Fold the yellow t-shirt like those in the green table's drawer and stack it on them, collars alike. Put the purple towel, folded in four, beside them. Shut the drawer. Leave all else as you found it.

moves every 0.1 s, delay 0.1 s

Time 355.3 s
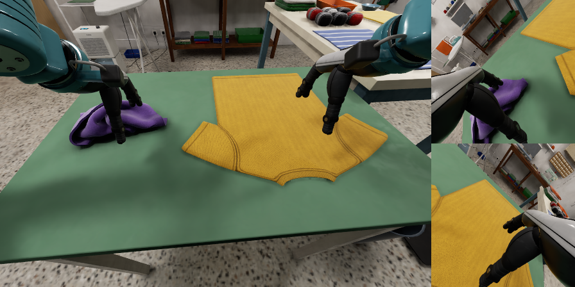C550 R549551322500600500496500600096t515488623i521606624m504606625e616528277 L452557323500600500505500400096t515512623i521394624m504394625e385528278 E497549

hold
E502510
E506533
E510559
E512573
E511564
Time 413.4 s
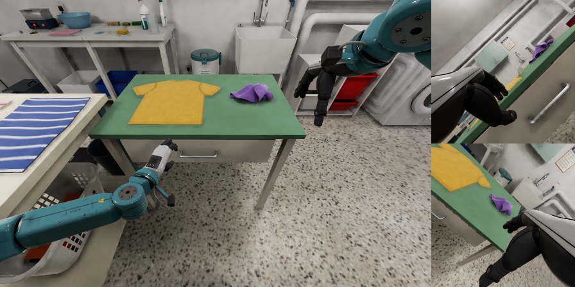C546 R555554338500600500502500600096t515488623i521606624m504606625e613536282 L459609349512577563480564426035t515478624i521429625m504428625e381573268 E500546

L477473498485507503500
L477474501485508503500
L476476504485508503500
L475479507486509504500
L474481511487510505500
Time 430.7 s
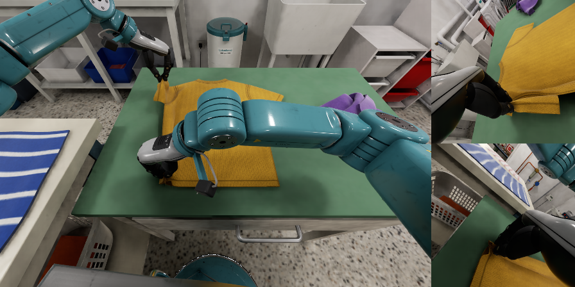C555 R469587296486599500403486519000t515539625i521553626m506552627e571558296 L459575377497600500411497454000t516464625i521450625m506453626e406535307 E506554

R507497500499500505500e516497498 L523487499500503502500
R507497500500500505500e515501496 L523487500500503502500
R507498500500499505500 L522489500500503503500
R506499501500500504500 L517491500500502502500
R503499500500500503500 L511494500500502501500
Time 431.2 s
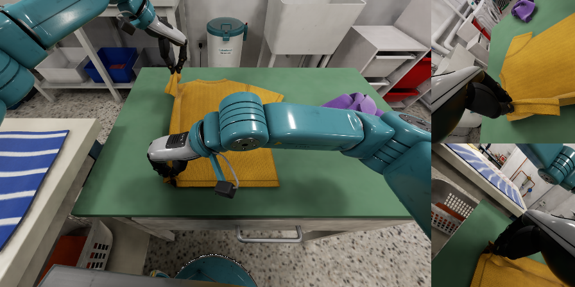C555 R472585296476597500405477518000t515539625i521553626m506552627e578558293 L471568376492600500409493459000t516464625i521450625m506453626e416530310 E506554

L505497500
R500500500
hold
hold
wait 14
R502500500500500502500 L506502500500501501500
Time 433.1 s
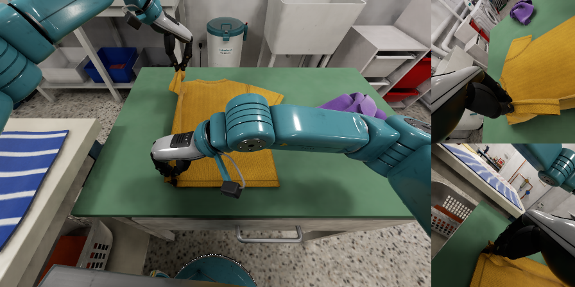C555 R473585296474597500405475518000t515539625i521553626m506552627e579558293 L473567376492600500408492461000t516464625i521450625m506453626e417530310 E506554

R504500500500499504500 L513505500e510497503
R507501500501499506500 L519508500499502501500
R507501500501499507500 L521509500499503502500
R507501500501499507500 L523510499500504502500
R507500500500498508500e517501492 L523510499500504502500
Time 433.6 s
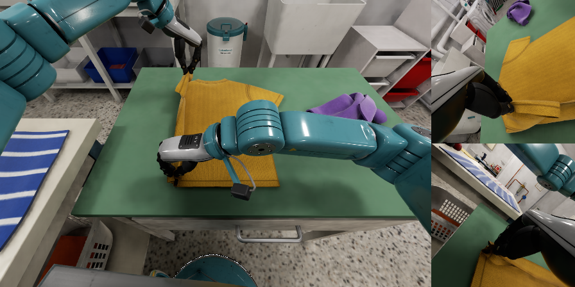C555 R475585296465594501408466517000t515539625i521553626m506552627e586562289 L481570376489599499407489464000t516464625i521450625m506453626e426530312 E506554

R507501499500498508500e517498493 L522510500500503502500
R507502500501498508500e516498493 L522511500500503502500
R507503500501498508500e516494494 L522513500500503502500
R507503500500499508500e516488496 L521514500500503501500
R507503500500499507500e514482498 L520515500500503501500
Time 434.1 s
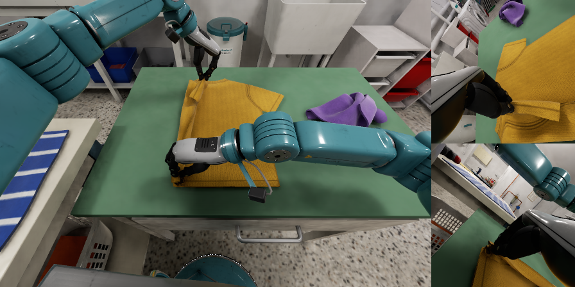C555 R478586296452588501413452513000t515539625i521553626m506552627e595559286 L493576376485599500406486470000t516464625i521450625m506453626e438532313 E506554

R507504500501498507500e512478500 L519516500500503501500
R508505500501498508500e510476500 L518516500500503502500
R508505501500499508500e507479500 L517517500500503502500
R506503501500499506500e505483500 L514513500500503501500
R504502500e502490500 L509508500
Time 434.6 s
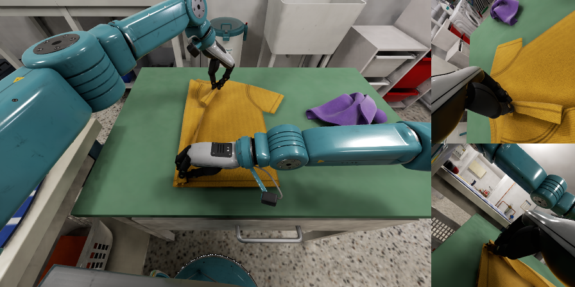C555 R482587296440580501421440511000t515539625i521553626m506552627e600548286 L503585376483599500404483476000t516464625i521450625m506453626e452535312 E506554

R502501500500500501500e501496500 L504504500
Re500499500
hold
hold
hold
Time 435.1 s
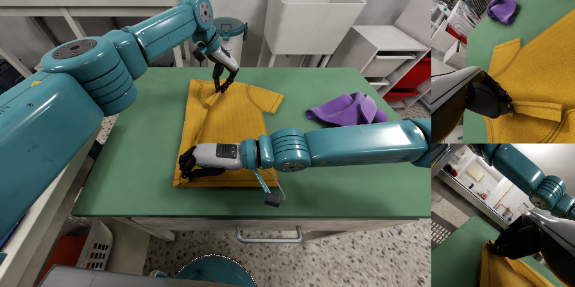C555 R483588296438579501422439510000t515539625i521553626m506552627e600547286 L504586376483599501404483477000t516464625i521450625m506453626e453536312 E506554

hold
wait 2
R500500499501499500500t504530486i498481491m499489493 L501501500499500501500t502469486i498517491m499509494
R501499499t502517492i499491495m499497496 L503501499499501501500t501481492i499506496m498501497
Rt500499498i500508500m499508498 Lt500499498i500492500m499487500
Rt500489500i499512500m500511500 Lt499509500i499486501m500482502
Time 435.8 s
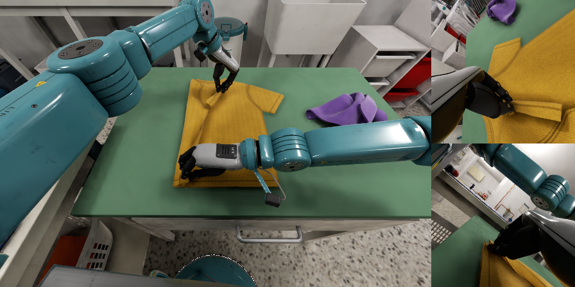C555 R483587296439579501421439509000t515540625i522554626m504551625e600546286 L505587375482598500404483478000t516462624i521448625m503453624e456536311 E506554

Rt500487500i500512500m500514501 Lt499511500i500487500m501486501
Lm501490501
Rt500496500i500502500m500504500 Li500497499m501496500
Lt500501500m500498500
Li500501500
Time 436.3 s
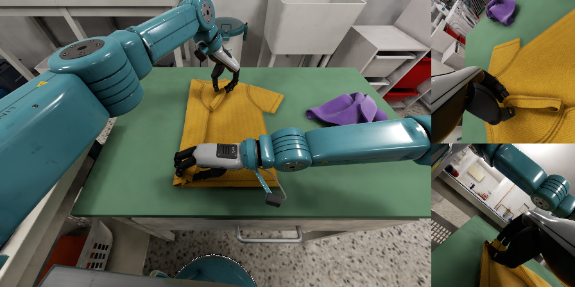C555 R483587296439579501421439509023t515528624i521566626m504566625e600546286 L505587375482598500404482478023t515472624i521434625m505435625e456536311 E506554

hold
R503499500500500497500 L504501498
R506499500500500492500e500483502 L508501496
R509499500500500488500e497471504 L512502493
R511499500500500486500e494460505 L515502491500499499500
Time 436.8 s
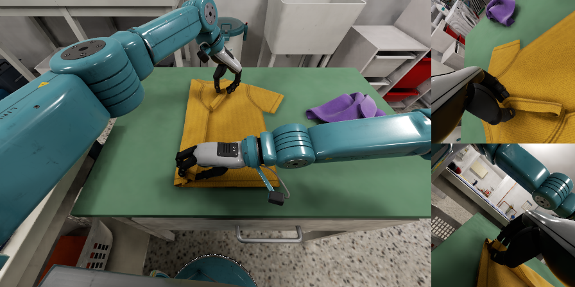C555 R486587296447585501416447509023t515528624i521565626m504566625e600539287 L508587374482598500404482478023t515472624i521435625m504434625e456536311 E506554

R512499500500500487500e492459504 L516502491
R512499500500501490500e494463501 L516500491
R513500500500501493500e495467498 L517500490
R513499500500500494500e497470496 L516499490
R514498499499501494500e500474494 L514497490
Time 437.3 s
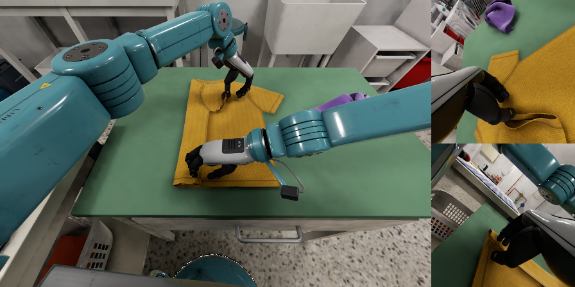C555 R493588296462593501408462510023t515528624i521565626m504566625e597521287 L517588369483598500404483477023t515472624i521435625m504434625e457536311 E506554

R514497499499503494500e502478493 L512495492500498499500
R515494499499506493500e507486491 L509493494501496497500
R515491498498508492500e514493489 L505492496501495496500
R515489497498509492500e511494489 L502491498501494496500
R515489497498510492500 L501490498500493496500
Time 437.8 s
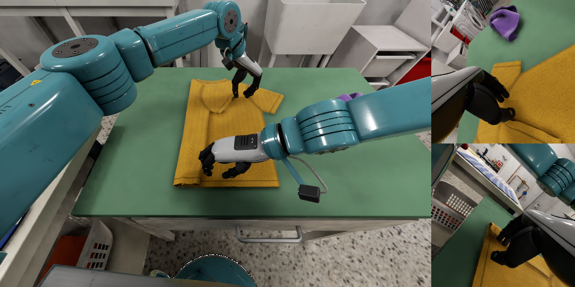C555 R502584295475597502406475522023t515528624i521565626m504566625e602514282 L521584366487599500406488469023t515472624i521435625m504434625e452535312 E506554

R514490498498510492500 L501490498500493496500
R514490498498510492500e506490490 L501489498501494496500
R514489498499510492500e504490491 L501490498501494496500
R514489498499510492500 L502490498500494495500
R515490498498510492500 L501490498500494496500
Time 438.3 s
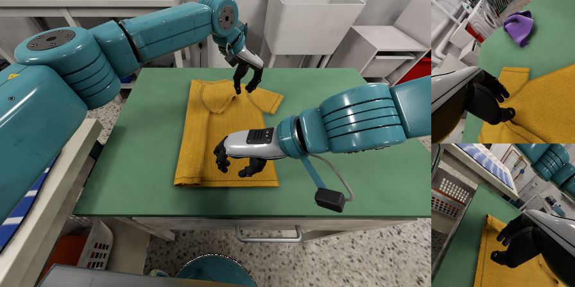C555 R510579294490599502409490540023t515528624i521565626m504566625e605509277 L522579365495600500409496458023t515472624i521435625m504434625e445533313 E506554

R514490498498509492500 L501490498500494496500
R511492498498507494500 L501492498500495497500
R507495499499505496500 L501494499500497498500
R504497500 L500497500500498499500
R501499500500501499500
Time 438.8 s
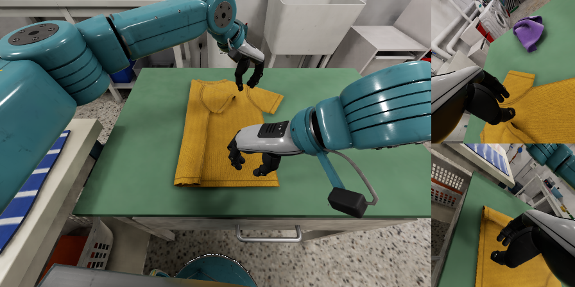C555 R516575293499600500414499551023t515528624i521565626m504566625e606503273 L523575364500600499413500451023t515472624i521435625m504434625e442531313 E506554

hold
hold
B500500499
B501498490
B503494474
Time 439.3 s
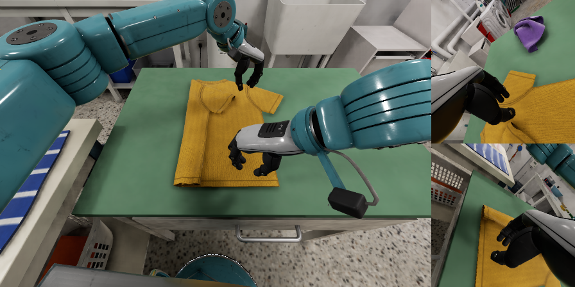C555 R516575293500600500414500551023t515528624i521565626m504566625e606503273 L523575364500600500413500451023t515472624i521435625m504434625e442531313 E506554

B505490458
B506488451
B506489455
B504493469
R499500500
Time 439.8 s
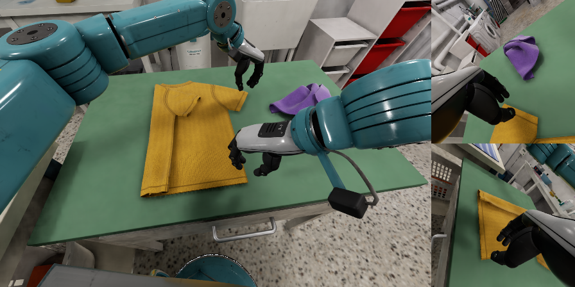C555 R516575293499600500414499551023t515528624i521565626m504566625e605503273 L523575364500600499413499451023t515472624i521435625m504434625e442531313 E506554

hold
hold
hold
hold
hold
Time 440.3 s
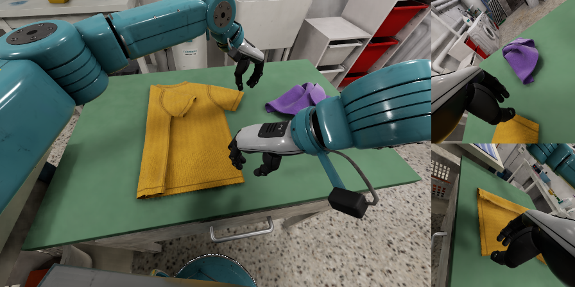C555 R516575293499600500414499551023t515528624i521565626m504566625e605503273 L523575364500600500413500451023t515472624i521435625m504434625e442531313 E506554

hold
E506500
E518500
E526500
E522500
hold
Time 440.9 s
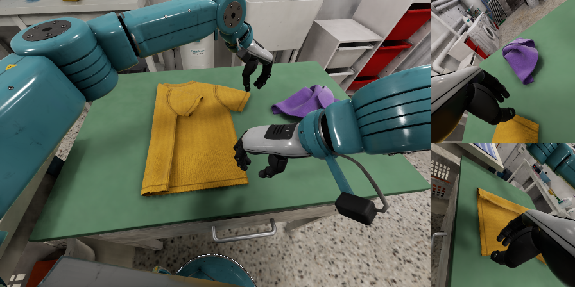C555 R520575292500600500418499558023t515528624i521565626m504566625e608503265 L532575362500600500410500457023t515472624i521435625m504434625e448531317 E510554

hold
hold
hold
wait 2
R492500500500498500500t500499500i500502500m500502500 L489500503t500502500i500497500m500498500
R483501501500497500500t500498500 L477500507
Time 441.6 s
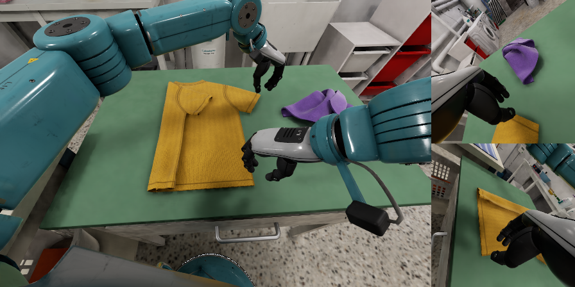C555 R521575291500600500420499560023t515528624i521565626m504566625e608503263 L536575361500600500408500460023t515472624i521435625m504434625e449532319 E512554

R474501502500495500500 L466501511500499500500m500498500
R469501502500494500500 L460501512
R468500501500494500500 L457501513
R468500501500494500500e470495519 L456501513e467501498
R468501502500493500500e469496517 L457501513500499500500e469500497
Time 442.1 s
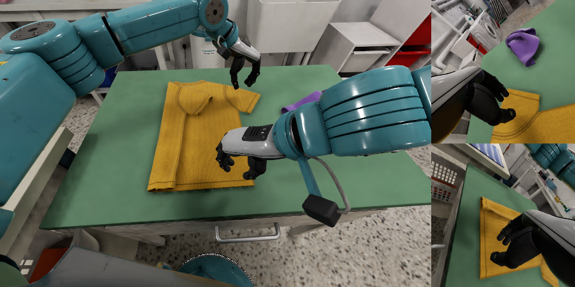C555 R506575292500600500414500551026t515526624i521567626m504568625e594501274 L516575367500600500409500459027t515474624i521432625m504432625e432533319 E512554

R467501502500493500500e470499517 L457500513e471501496
R468501502500494501500e471501515 L457501513
R468500502500494501500 L457501514
R468500501500494500500 L457501514500499500500
R468501501500493500500 L457501513
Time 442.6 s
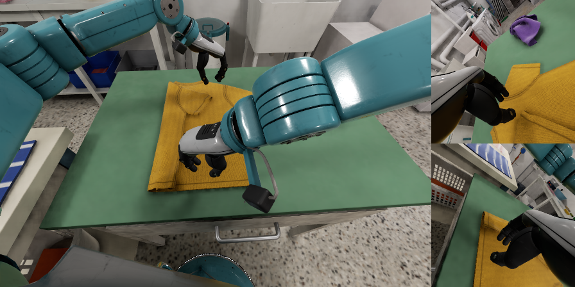C555 R489576293500600500409500540027t515526624i521567626m504568625e577501283 L492576375500600500409500458027t515474624i521432625m504432625e417535317 E512554

R468501502500493501500 L457501513499499501500
R468501502500494501500 L457500513
R469502502501493500500 L457502513500499500500
R470506501501493500500 L458506513e487501495
R471516500500496500500e475527512 L463516512
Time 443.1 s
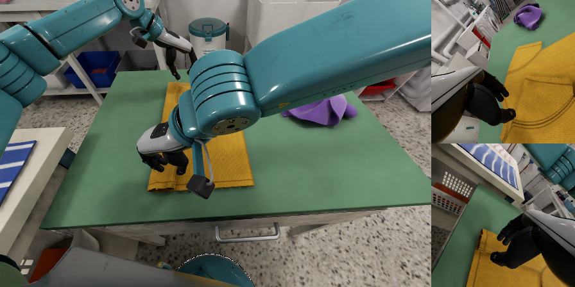C555 R472577294501600500404500528027t515526624i521567626m504568625e562506288 L469577382500600500410500457027t515474624i521432625m504432625e409537314 E512554

R472524500e478541515 L469524510
R479523500500500501500e483537511 L479524507
R488517500e493529507 L488517504
R495508500 L495508502
hold
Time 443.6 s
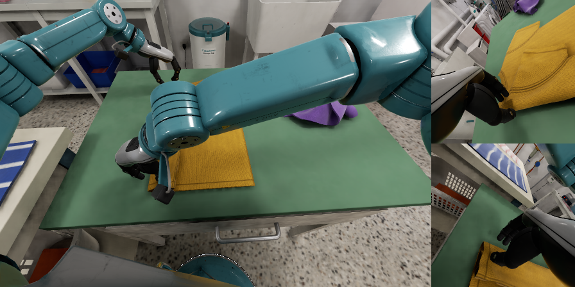C555 R461587294500600500403500526027t515526624i521567626m504568625e554522293 L456587386500600500410500457027t515474624i521432625m504432625e407541313 E512554

hold
hold
R501501500
R500502500 L500501500
R500503500 L500503500
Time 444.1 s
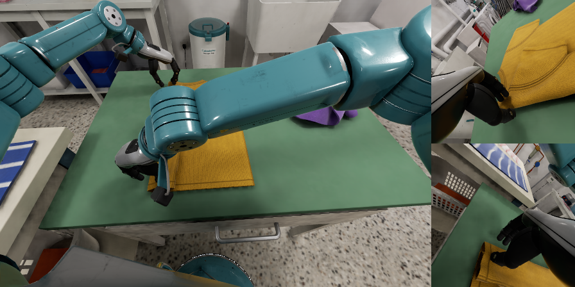C555 R460587294500600500403500526027t515526624i521567626m504568625e554522293 L456587386500600500410500456027t515474624i521432625m504432625e407541313 E512554

R500503500 L500504500
R500503500 L500503500
R500503500 L500503500
R500503500 L500503499
R500502500 L500503500
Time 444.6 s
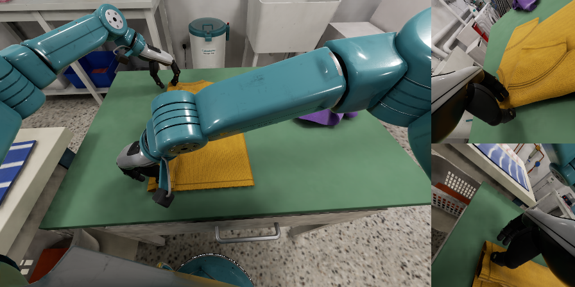C555 R460589294500600500403500526027t515526624i521567626m504568625e554523293 L456589386500600500410500457027t515474624i521432625m504432625e407542313 E512554

R500502500 L500503500
R500503500 L500503500
R500503500 L500504500
R500502500 L500504500
R500502500 L500503500
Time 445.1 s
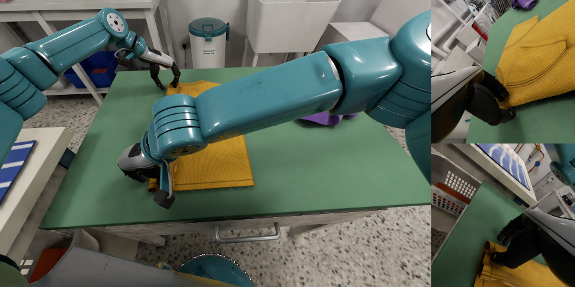C555 R460590294500600500403500526027t515526624i521567626m504568625e554523293 L456591386500600500410500456027t515474624i521432625m504432625e407543313 E512554

R500503500 L500503500
R500503500 L500503500
R500503500 L500503500
R500503500 L500503500
L500503500
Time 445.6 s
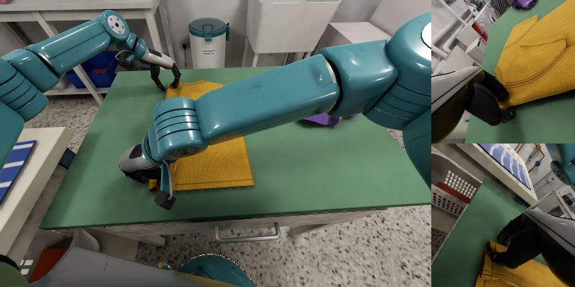C555 R460591294500600500403500526027t515526624i521567626m504568625e554524294 L456591386501600500410501456027t515474624i521433625m504433625e407543313 E512554

R500502500 Li500500501
L500504500
R500503501 Li500499501
Rt501499500
hold
Li500498500m499498501
hold
R501502500t501502500i500496499m500498500 Lt500498500i500502500m500502500
R502502500t500504500i500494499m500496500 L500504500t500496500i500504500m500504500
R503502500i500495500m500496500 L501504501m500504500
R503502500t500504500i500497500m500495500 L502504501t500496500i500504500m500504500
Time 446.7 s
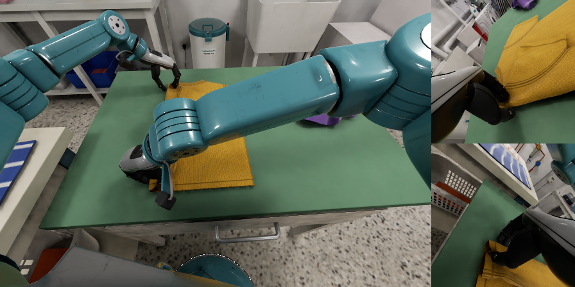C555 R461591294500600500403500526020t515529624i521562625m504564625e554524294 L457591387501600500410501456020t515471624i521436625m504436625e407543313 E512554

R503503500t500503500i500496500m500495500 L502504501t500497500i500504500m500504500
R503503499t500503500i500496500m500495500 L502503501t500497500i500504500m500504500
R503503499t500503500i500496500m500495500 L501504501t500497500i500504500m500504500
R504503500i500496500m500495500 L501504501t500496500i501504500m500504500
R504503500t501502501i500495500m500495500 L502504501t500496500i501504500m500504500
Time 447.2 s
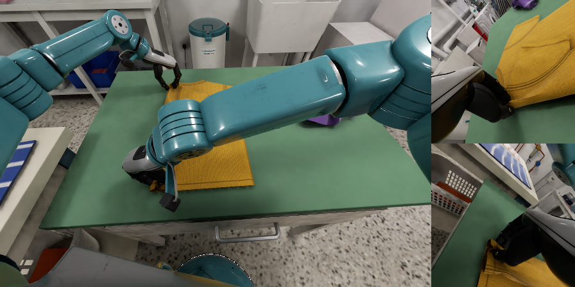C555 R462592294500600500403500526008t515534624i521557625m504557625e556524294 L458591387501600500410501456010t515467624i521443625m504442625e409543314 E512554

Rt501502501m500495500 L501504501t500496500i500504500m500504500
Rt500502501i500495500m500494500 Lt500495500i500503501m500504501
Rt500503501i500495500m500494500 Lt500495500i500503501m500504501
Rt500505500i500494499m500493499 Lt500494500i500505500m500505500
Rt501506499i500494498 Lt500494500i500506499m500506500
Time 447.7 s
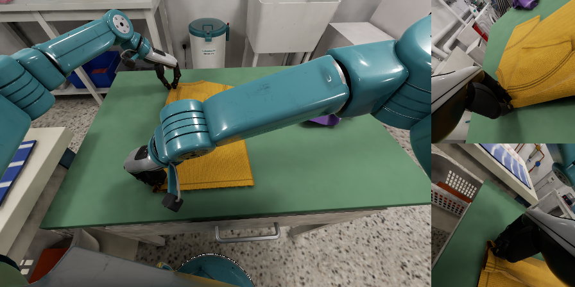C555 R463591294500600500403500526001t514537625i522552626m504552627e556524294 L459591388501600500410501456000t515463625i521448626m504448626e410543314 E512554

R501503501t501508498i499493498 Lt500492499i500506498m500506499
Rt502519493i498487495m501491495 Lt500490497i499506498m501503498
Rt504529487i497480491m501488493 Lt502478492i498513495m501506496
R501503500t504532485i497478489m501487492 L499504500t503468486i497519491m501509495
Ri497479490 Lt504466485i498521490m501511495
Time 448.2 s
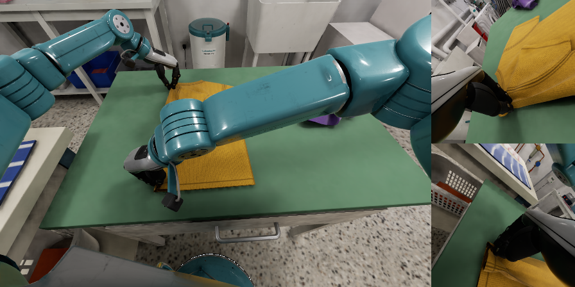C555 R463591294500600500403500526000t514538625i521551626m505552627e556524294 L459591387501600500410501456000t515463626i521450625m504450625e410543314 E512554

Rt504531486
Lt503467484
hold
R501502500 L500503500m498508495
R503497500e506506501 L501498500
R505491500500500501500e511510501 L503491501
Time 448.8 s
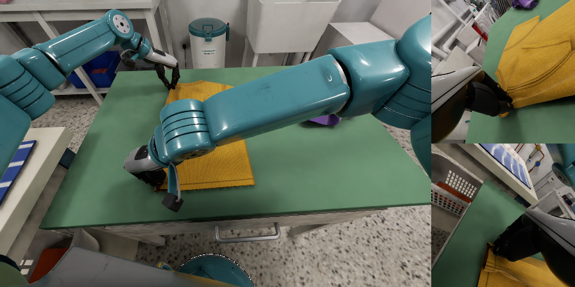C555 R463591294500600500403500526000t515538625i522550626m506552627e557525294 L459591387500600500410500456000t516462626i521451625m506453625e410543314 E512554

R506483501500500502500e514507500 L505483501
R507478501500500502500e514500499 L507478500
R508477500500499502500e514493498 L508477500500499501500t505474487
R510478501500500503500 L510478501
R512478501499500503500 L511478501
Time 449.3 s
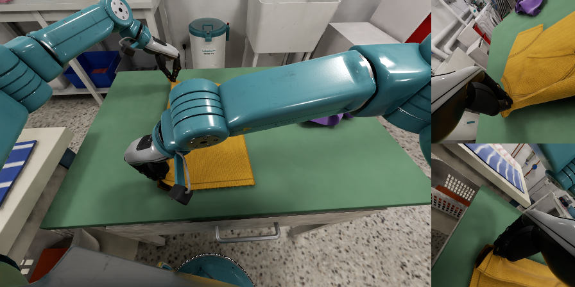C555 R467581294496600500403496526000t515538625i522550626m506552627e565524293 L462581388499600500410499456000t514456623i521452625m505454624e412537315 E512554

R513479500499500503500 L513479500500500501500
R515480501500500503500 L514480501500500502500
R516481501500500504500 L515481501
R517482501499500504500 L516482501500500502500
R517482501499500504500 L517482501
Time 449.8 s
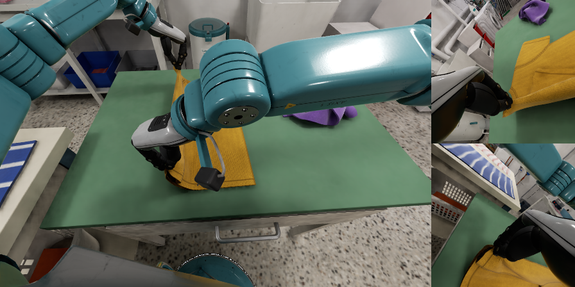C555 R474570294489599500404490526000t515538625i522550626m506552627e577522290 L470570388497600500410497456000t514456623i521452625m505454624e419532317 E512554

R517482501500500504500 L517482502500500501500
R516483501500500503500e520504494 L516482502500500502500
R512487501499500502500e515506496 L513487501
R508492500499500502500e510501496 L508492500
R504496500e505498497 L503496500
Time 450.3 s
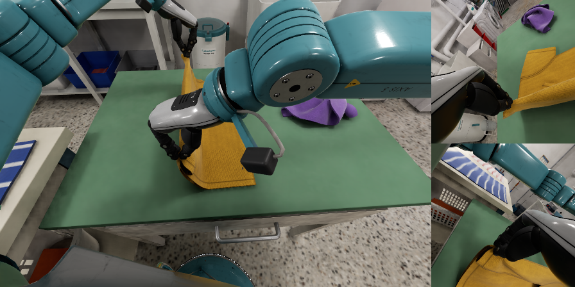C555 R482561295483599499405484526000t515538625i522550626m506552627e586522286 L478562388494600500410495456000t514456623i521452625m505454624e427527318 E512554

Re502500499 L501498500
hold
hold
hold
hold
hold
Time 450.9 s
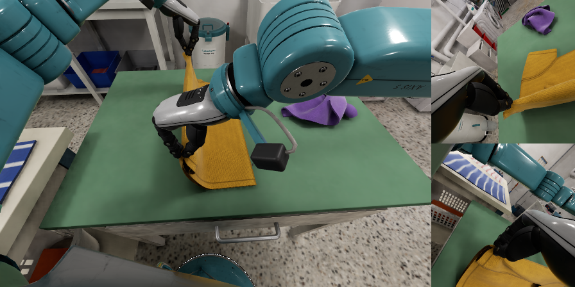C555 R483561295483599499405484526000t515538625i522550626m506552627e587522286 L478561388494600500410495456000t514456623i521452625m505454624e427526318 E512554

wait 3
B501495500
B505483500
B509468500
B512456500
B514449501
